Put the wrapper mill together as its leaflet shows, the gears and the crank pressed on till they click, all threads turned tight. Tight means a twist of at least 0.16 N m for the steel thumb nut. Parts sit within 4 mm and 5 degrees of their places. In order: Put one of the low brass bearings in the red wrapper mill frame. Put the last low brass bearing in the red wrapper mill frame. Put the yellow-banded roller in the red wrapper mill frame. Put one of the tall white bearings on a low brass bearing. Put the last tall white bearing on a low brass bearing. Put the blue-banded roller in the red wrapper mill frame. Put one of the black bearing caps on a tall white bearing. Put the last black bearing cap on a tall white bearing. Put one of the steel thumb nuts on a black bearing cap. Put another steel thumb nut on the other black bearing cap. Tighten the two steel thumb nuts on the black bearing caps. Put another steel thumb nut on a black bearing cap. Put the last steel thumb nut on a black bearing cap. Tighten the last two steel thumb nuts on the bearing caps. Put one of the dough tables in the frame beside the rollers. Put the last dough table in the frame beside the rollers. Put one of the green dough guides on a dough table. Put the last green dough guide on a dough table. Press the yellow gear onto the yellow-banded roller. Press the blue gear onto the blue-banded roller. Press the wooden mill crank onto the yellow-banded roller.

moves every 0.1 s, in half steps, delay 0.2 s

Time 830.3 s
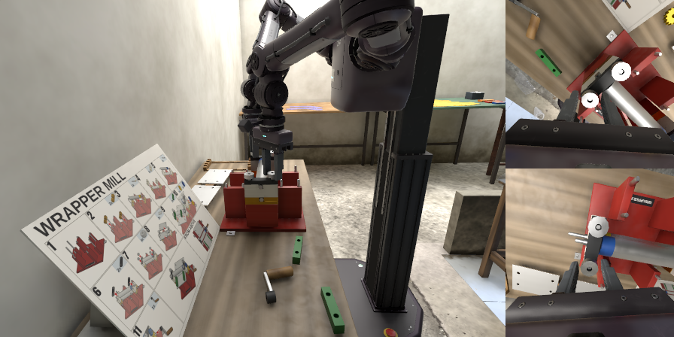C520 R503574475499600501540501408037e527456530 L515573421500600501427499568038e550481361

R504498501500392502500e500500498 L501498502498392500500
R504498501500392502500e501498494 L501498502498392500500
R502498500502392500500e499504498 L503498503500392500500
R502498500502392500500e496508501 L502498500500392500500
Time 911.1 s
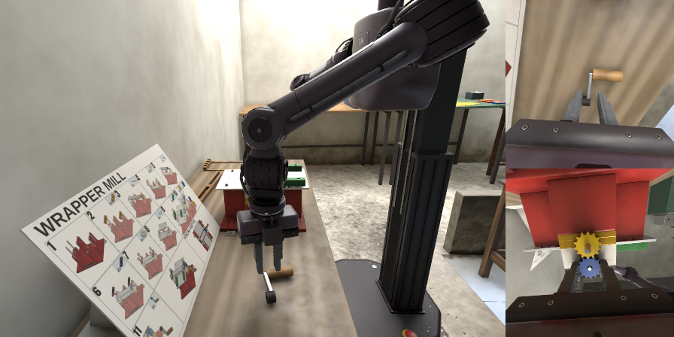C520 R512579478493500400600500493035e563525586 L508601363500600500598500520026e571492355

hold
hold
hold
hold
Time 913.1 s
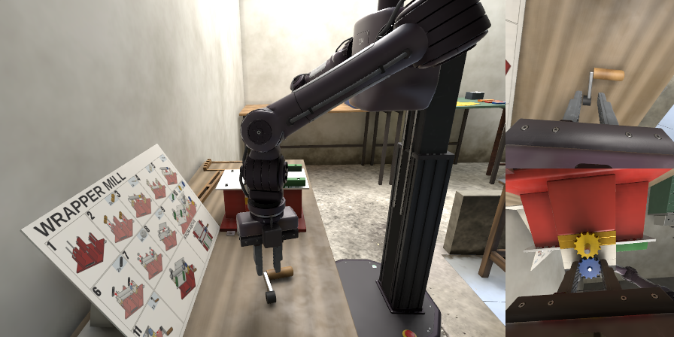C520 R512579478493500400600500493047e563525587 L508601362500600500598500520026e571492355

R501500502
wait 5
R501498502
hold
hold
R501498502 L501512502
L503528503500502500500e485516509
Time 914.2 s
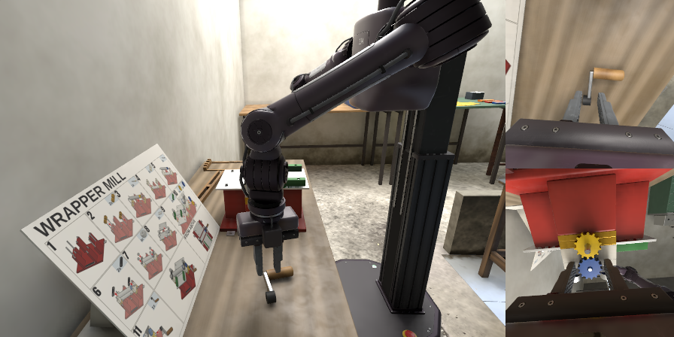C520 R512579479493500400600500493047e563525587 L508601362500600500598500520026e571492355

L504538501
L502540500
L501532502
L503520503
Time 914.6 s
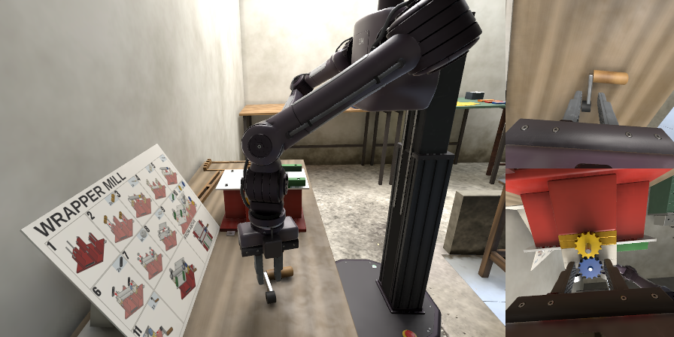C520 R511579479493500400600500493047e563524587 L508610362500600500598500519026e568495356

L502508500
hold
hold
L501498502498500500474
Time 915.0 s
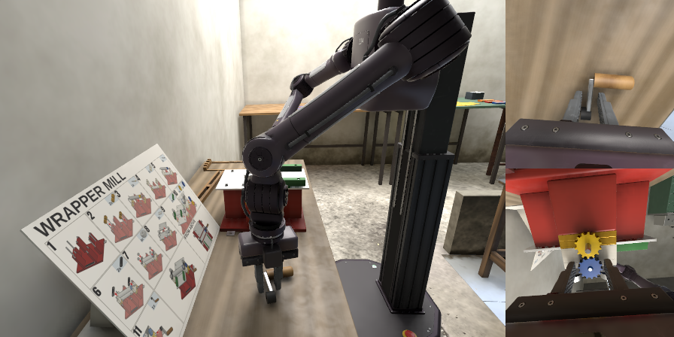C520 R511579479493500400600500493047e563524587 L508613362500600500598500519026e567496357

hold
hold
hold
hold
hold
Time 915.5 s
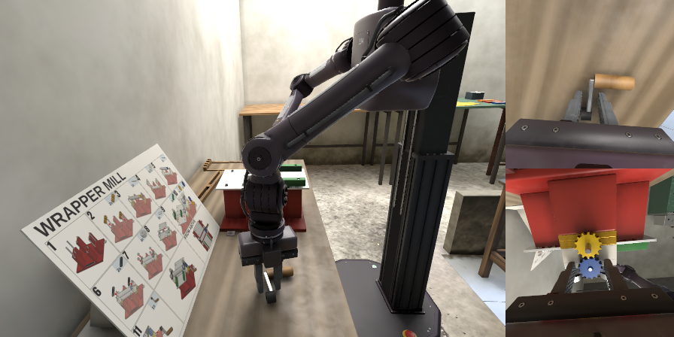C520 R511579479493500400600500493047e563525587 L508613362500600500598500519011e566496357

hold
hold
R503496519 L503474503
R505492536 L502450507
R506478534 L502434525500494502500
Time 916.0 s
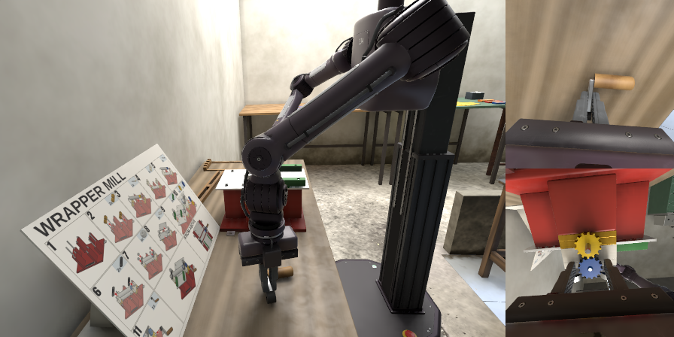C520 R511579480493500400600500493047e564524588 L508611362500600500598500519007e568495357

R504464524502500500500 L502424548500486500500
R505458522510498501500 L499416568500480500500
R509462531521498499500 L498412580500478500500
R513482553536500497500 L499410584500476498500
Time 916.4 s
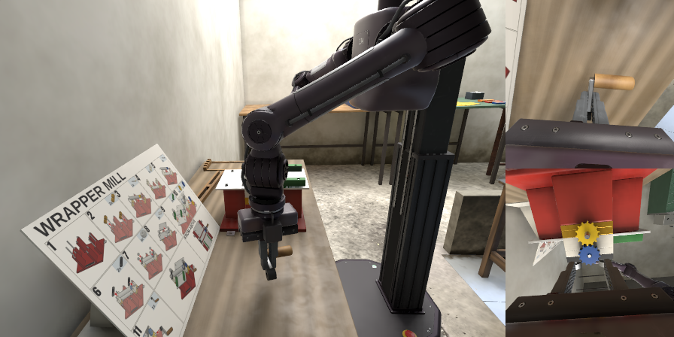C520 R512573486493504400600500493047e567517593 L508595372499600500596501528007e573492354

R520506573550500496500 L501410585500476498500
R523514586559500497500 L500410587500476500500e471470515
R524518593563500496500 L500416589500476500500e464458520
R523518597564498494500 L499436591500476500500e453454529
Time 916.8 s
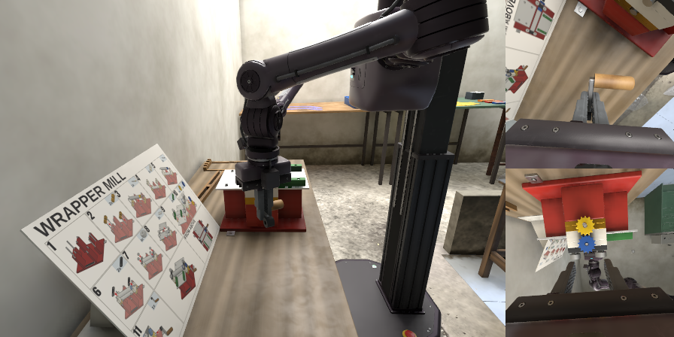C520 R516572501493538408600500492047e574499603 L507575391499600500589501545007e570487356

R523516597566498494500e522458510 L499460591500474498500e447452536
R520518598566500494500e513468505 L500480579500476498500e451460537
R522516601566500494500e499466498 L501492570500480500500e456474536
R524512601566498494500e486464490 L499498582502476500500e450484541
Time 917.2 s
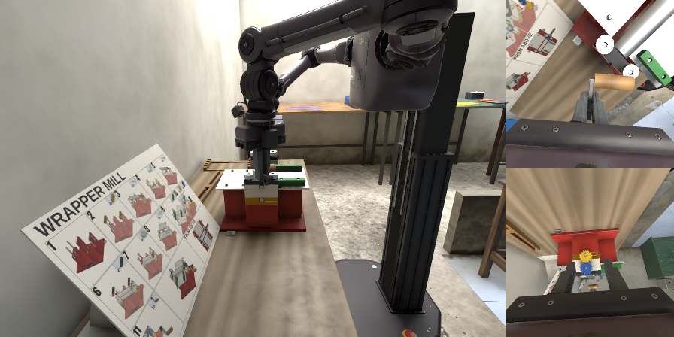C520 R520576522495577436600500492047e581489606 L507565410500600499579501561007e560477363

R524510599566498494500 L499500601502472500500e440476557
R521508594561500495500e469480484 L499500615500468500500e431472575
R517506585555500496500e469490484 L498498621500466502500e431480583
R513504561540500496500 L500498622501466502500e436496587
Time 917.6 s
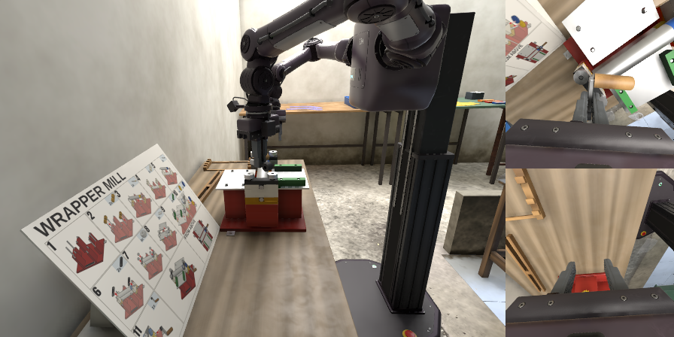C520 R525578541498596473600500493047e579483604 L507565428500600499567501574007e547472375

R509500537525500498500 L500498622502464500500e442502590
R504498517513500499500 L500498620502464500500e451490603
L499498617502466500500e460488607
R502500499502500500500 L499498607502470500500e468498599
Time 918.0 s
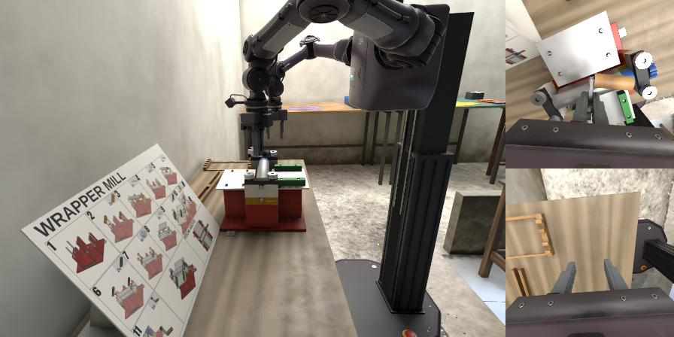C520 R527579554500600499600500492047e575481603 L506565458500600499542501591007e535470396

L499498591500474500500
L501500566501480502500
L500504548501484502500
L501508537502488500500
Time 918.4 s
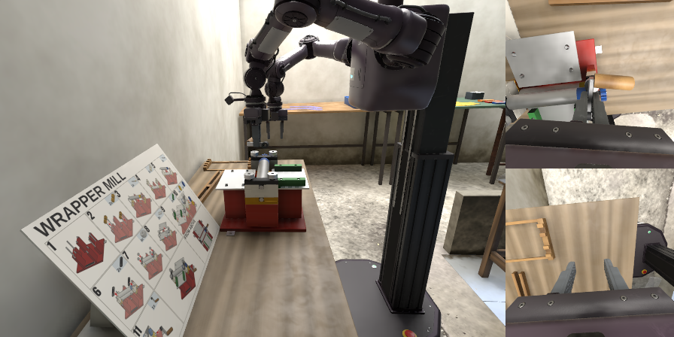C520 R527579554500600500600500492047e575481602 L505565478500600499524501597007e529471414

L501518535500490500500
R502498499 L501542537500490500500
L500568539500488500500
L502578533502490500500
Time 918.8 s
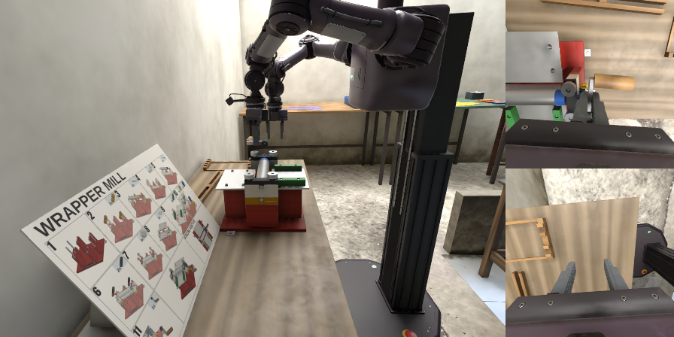C520 R527579554500600500600500492047e574481602 L505571488500600499514501599007e528475423

L502576525501492502500
L501560511
L502542500
L503520497
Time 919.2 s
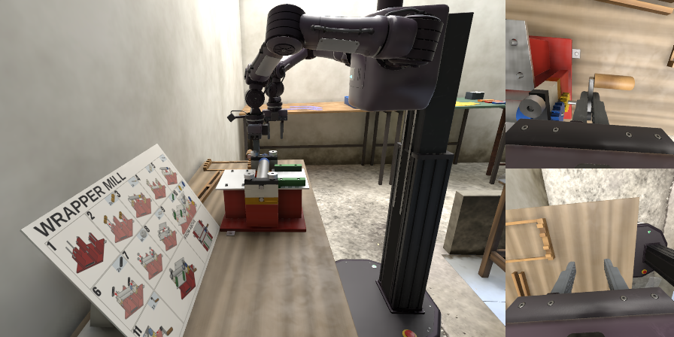C520 R527579554500600500600500492047e575481602 L505586494500600499508501600007e526486431

hold
hold
hold
hold
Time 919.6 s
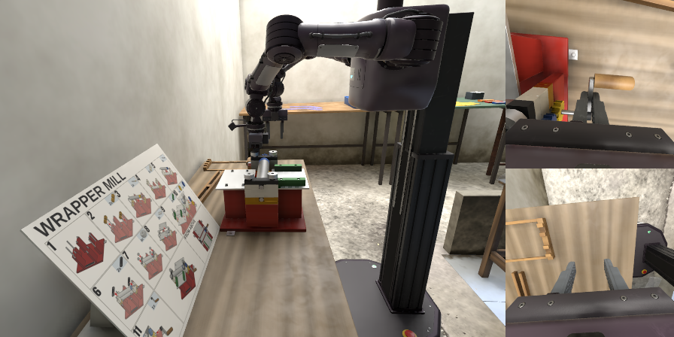C520 R527579554500600500600500492047e575481602 L505590494500600499508501600007e526488431

hold
R503498495 L501498496
L501498494
hold
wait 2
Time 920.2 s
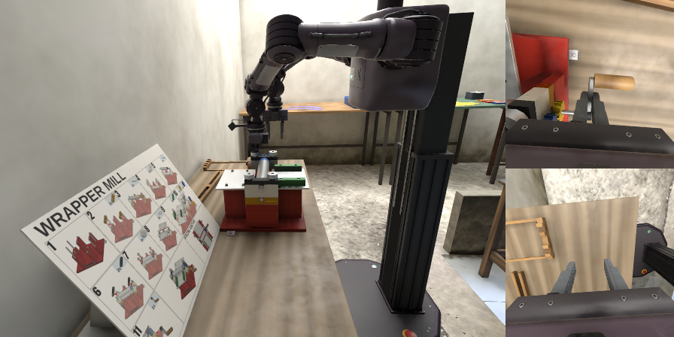C520 R527579553500600500600500492047e574481602 L505590494500600499508501600007e526487431

L503500497
L502500492
L501500488
L502500486502500499500
L502498486
